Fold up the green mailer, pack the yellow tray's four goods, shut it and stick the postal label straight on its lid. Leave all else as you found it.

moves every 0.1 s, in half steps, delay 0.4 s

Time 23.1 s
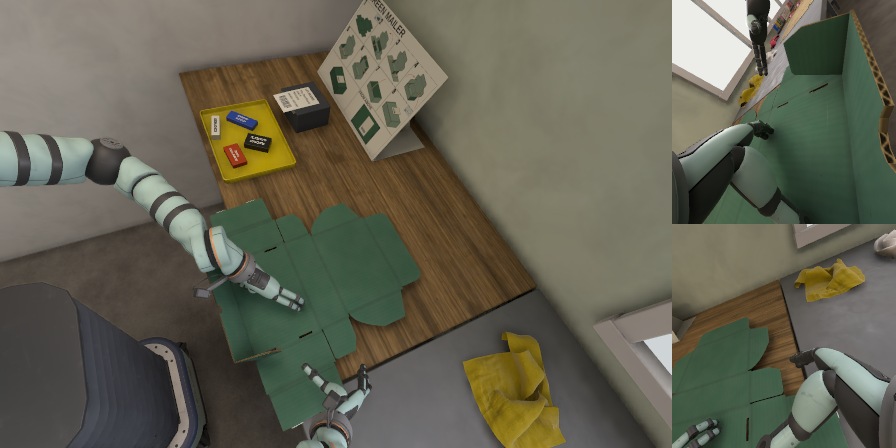C558 R525675275472544585586551501080t513475595i518603597m504604596e464654185 L490695313518598512407512535081t513532588i518390589m504388590e403651363

R483508555515504518500i500503497 L500508504499500497500
R473486556506502506500i500503497
R474456536i500503497 L499508506
R476438520i501503497
R472438523i501503496 Lt500499502
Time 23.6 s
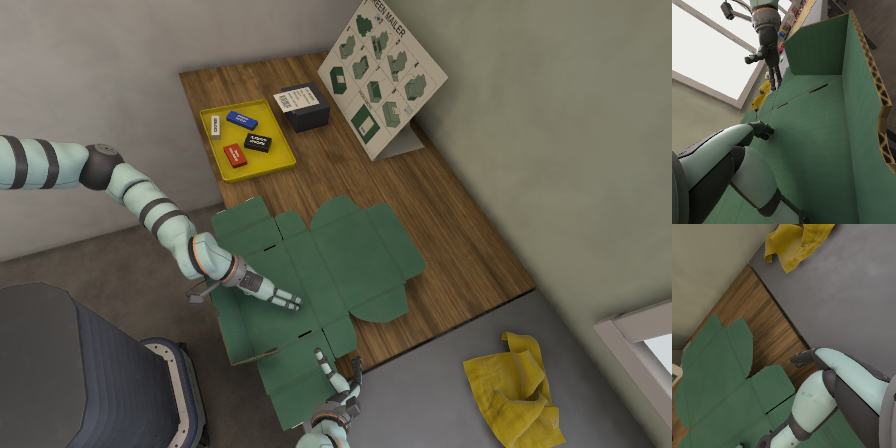C558 R525679284479518596568573502080t513475595i517603597m504604596e461660194 L490694313526595515409519536081t513532588i518390590m503389591e400653362

R470448533i501503495
R469462547i501502495
R471480555i501498497 Lm501504502
R475502557i500497501
R481516554i499498503
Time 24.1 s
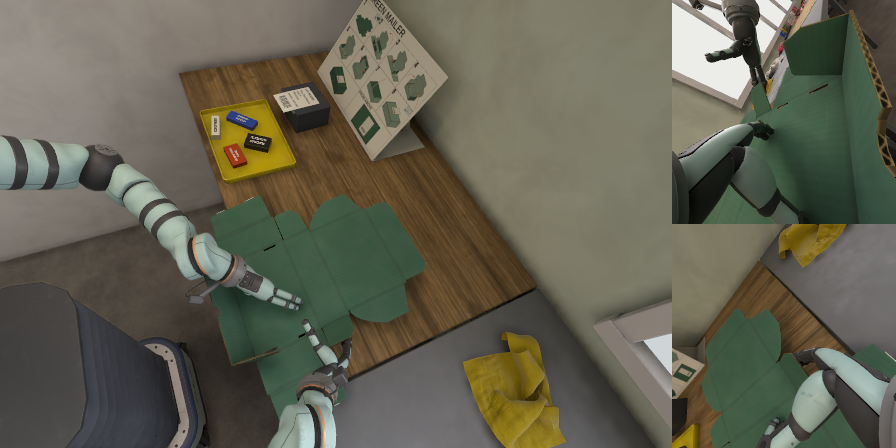C558 R518667291479517596568573502080t513475595i518606595m504604596e463658194 L490694313527595515409520536081t512532588i518390590m503389590e400654362

R486524546
R494516517500498496500i500499502 Lt501498502
R499490478503496488500m499499501
R505474449505496480500
R507478439507496476500 Lm500502501
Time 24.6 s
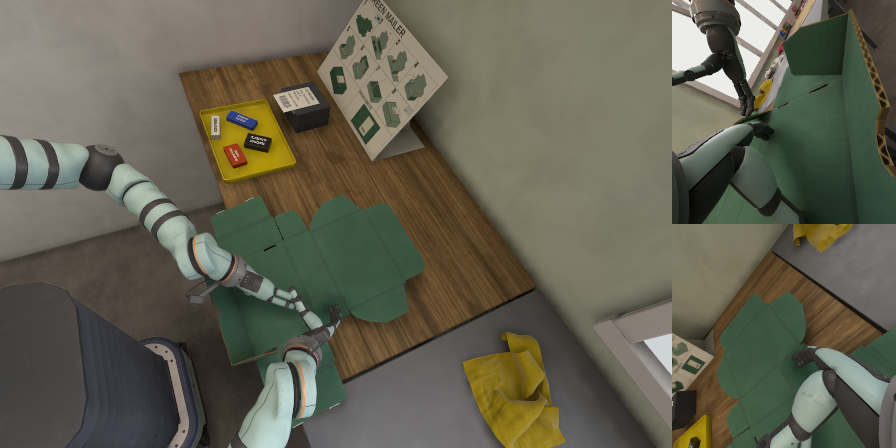C558 R512667306479517596568573502080t512474595i518605594m504605596e463660204 L490694313526595515409519536081t513532588i518390590m504390591e401654362

R512494437511496474500 Lm500501501
R516512439512496472500m500501499
R516518451509496477500 Lt500498503
R507510476505498489500
Lm500501501
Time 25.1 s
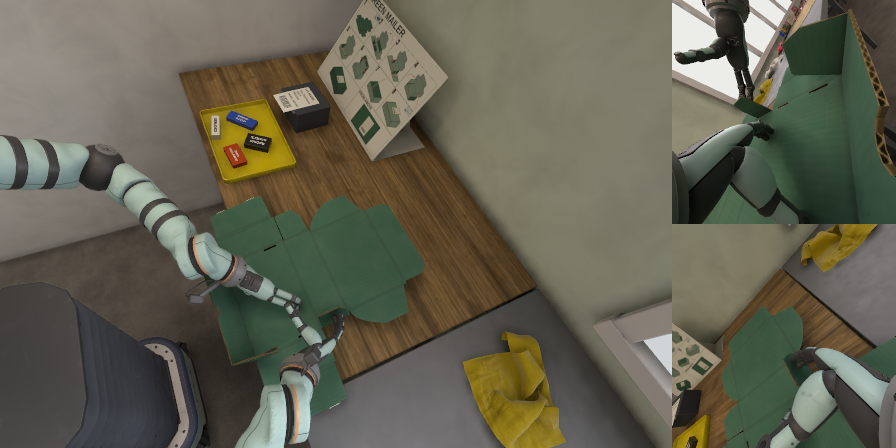C558 R513664294479516596581559508080t512475595i518604595m503604597e459661193 L490694313526595515409519536081t513532588i518390590m504390591e400653362

R499500502
Lm500500501
R507510504498498508500 Lt501498502
R522536514492492525500
R531552521490488536500
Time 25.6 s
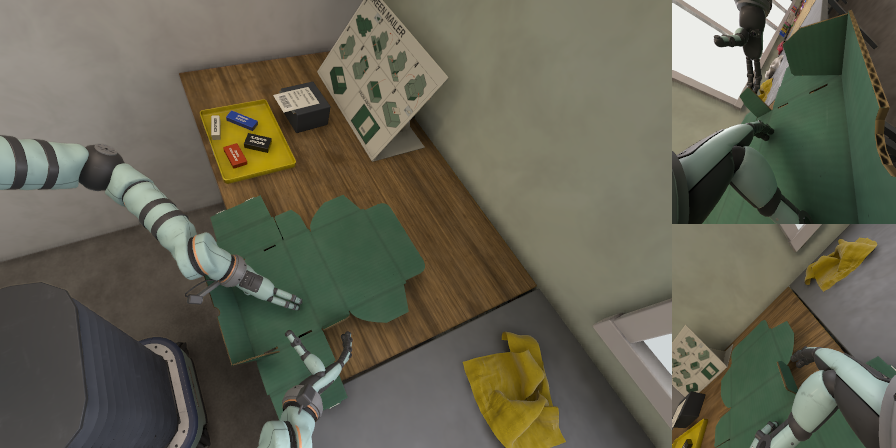C558 R515667288479514597586549512080t512475595i518604595m503605596e456662188 L490694313526595515409519536081t513531589i518390590m504390591e400654362

R532554524489488538500
R520542529490490529500
R497518536493496515500 Lm501500500
R481502542 Lm500500499
R480496544
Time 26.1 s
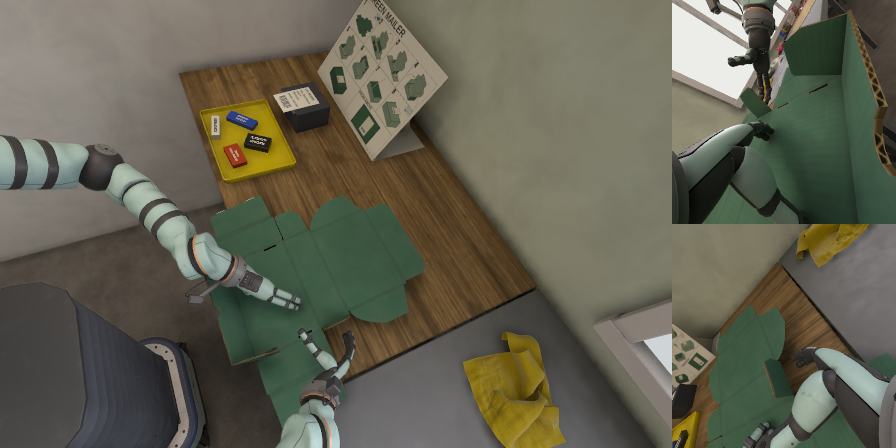C558 R521677291468514594571569514080t512475595i518604595m503605596e464657195 L490694313526595515409519536081t513531589i518390590m503390592e400653362

R483494536500498496500 L500510504498502499500
R491486515502496492500 L501512505494500506500
R495486501502496489500 L501514505491500515500t501497503m500500501
R498496496503494488500 L501516505488500523500
R496504495505492484500 L501518505485500528500
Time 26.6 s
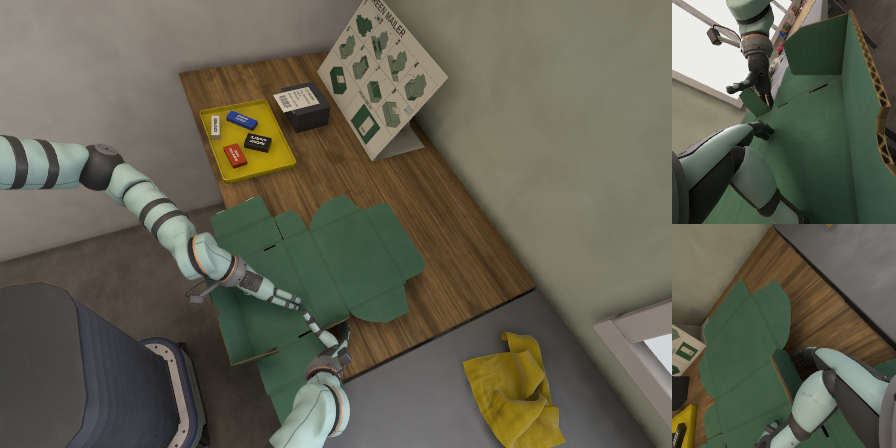C558 R518679302465514593567573514080t512475595i518604595m503605596e466656203 L490695313526595515409519536081t513531588i518390590m503389590e401653362

R491506495505492484500i501497503 L500520507485500533500m501502503
R485500493505492484500i502495504 L497518505488500528500i501500501
R478484489506490483500i503493505 L495516504492500516500
R472476485506490483500i504491506e482512480 Lm500505504
R467476485505492484500i504490506e480514479 Lt500498502i500501501m500506505
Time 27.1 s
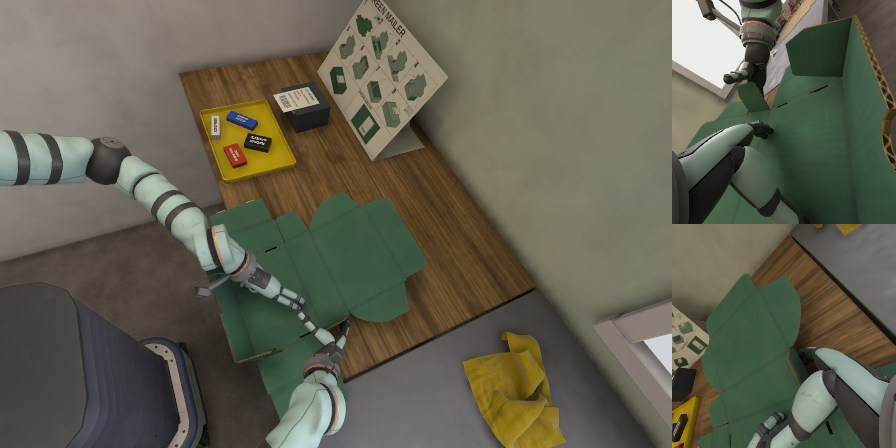C558 R517680301461516591574564521080t512474595i516609591m503605596e465658202 L490696313505600504406503535081t513531589i518389589m503387588e407647363

R472482488505494489500i504490506 Li500502501m500506506
R484490495501496494500i504490506 Lm500507506
Ri504490506m500498501
Lm500508506
Ri503491505m501498501 Lm500508506
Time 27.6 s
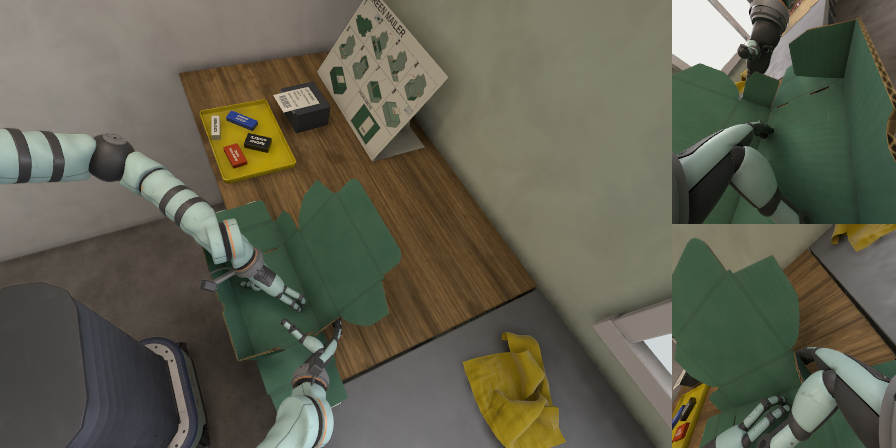C558 R510676297457517589580553529080t512474595i517606593m503606595e460661196 L490696313500600500406500534081t513531589i518389590m504386589e408646363

Rm501498501 Lm500509506
R501498505499500502500t500504502i500497501m500499500
R515504509498502508500t500509505i500499500 Lm500510507
R525510508498504511500t500511507i499501500
R529514499495506511500t500509505i500502499 Lm500511507
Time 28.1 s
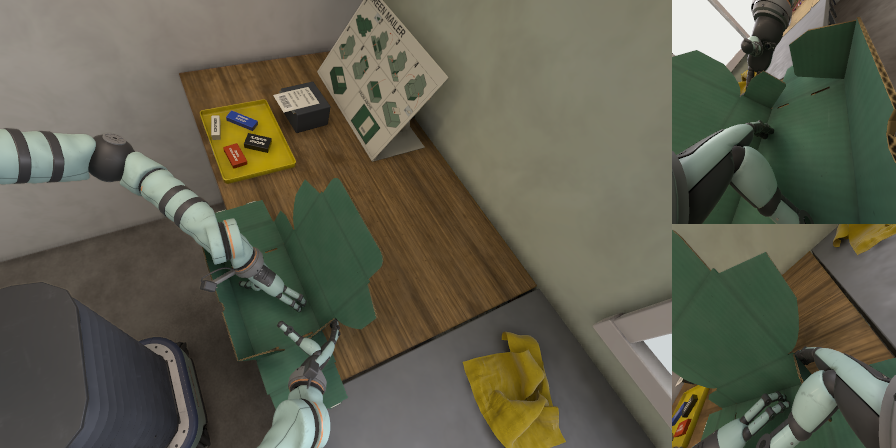C558 R510676297457518588580552529080t513475595i518604595m503605596e460661196 L490696313501600500406501534081t513531589i518390590m504387589e407646363

R531516488495508511500
R529516480495508511500t500506503 L496514502m500512507
R525510475t500507502 Lt500498501m500513507
R520502470499502502500t500504502 Lm500513507
R517494468505500496500t500507501 Lm500513507
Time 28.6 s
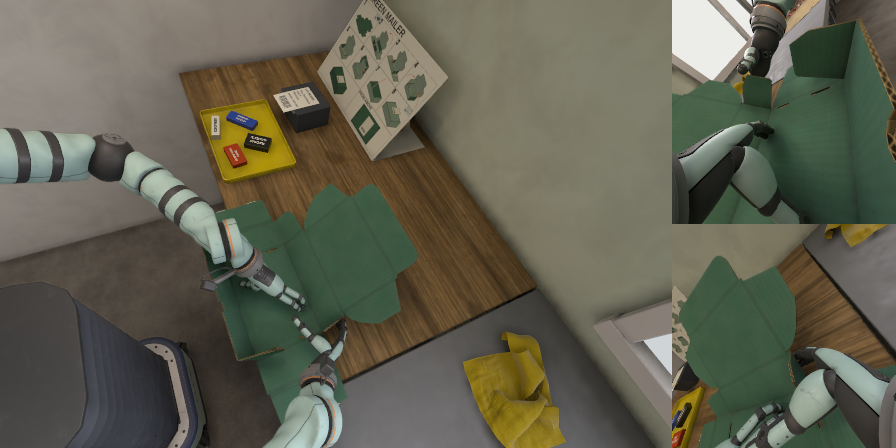C558 R516679297458516590576560525080t513485601i518606593m503604596e463660199 L490696313501600500406501535081t513531589i518390590m504387590e408646363

R514486473513498487500t501500500i500498501 Lm500513507
R514478481521498477500t500509502i499493504m500496502 Lm500514508
R516472489527500472500t500498500i500496503m500496503
R517468492531500468500t500503500i500492506m500491506
R516468493534500467500t500503499i500490506m500490507 Lm500515507
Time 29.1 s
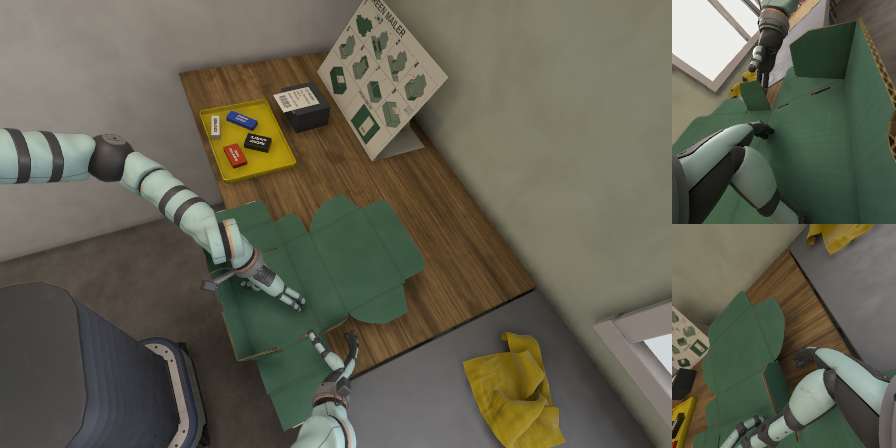C558 R522680289460513591577558525080t513494604i518606593m503604596e463659197 L490696313501600500406501534081t513531589i518390590m503387590e408646363

R510474495528500473500i500489507m500489506
R504488498t500500499i500489506m500488504 Lt501499502
Rt500497500i500489503m500488501 Lm500516508
Ri500489501m500494500
Ri500494500m500495500
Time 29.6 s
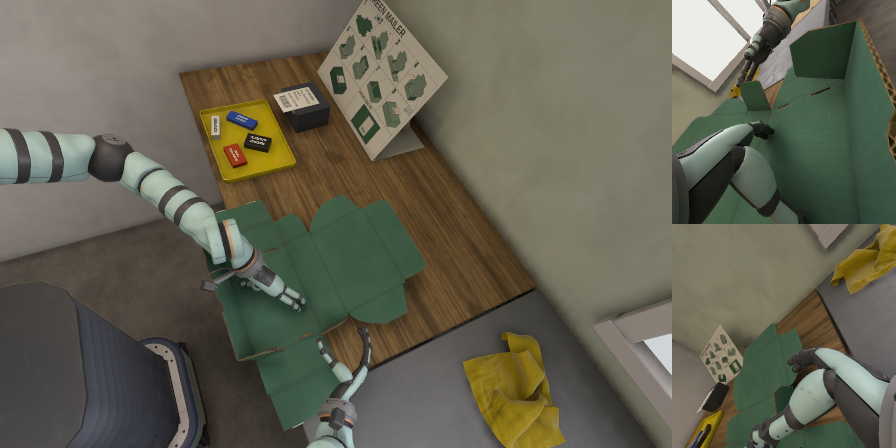C558 R526672286462500592589528537080t513498605i518595601m503594603e458664202 L490696313501600500406501535081t513531589i518390590m503388590e408647363

Rt500501500i500497500
Rt500503500 Lt500499501m500517508
R503502511t500510501i500494501m500497500
R509514531t500502500i500500501m500499500 Li499500500
R508522549500498500500t500499500i500501500 Lm501518508
R494518560 Li500499499
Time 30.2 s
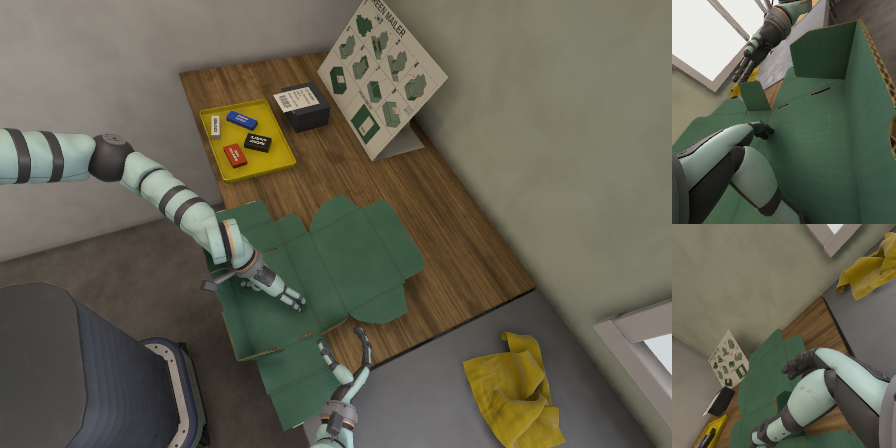C558 R527671286462498592589524538070t513497604i518580605m503580605e457665204 L490696313501600500406501535081t513531589i518390590m503388590e408646363

R479512550
R467508527
R462498505 Lm500518508
R461484491 Lm500519509
R459476482 Li500500501
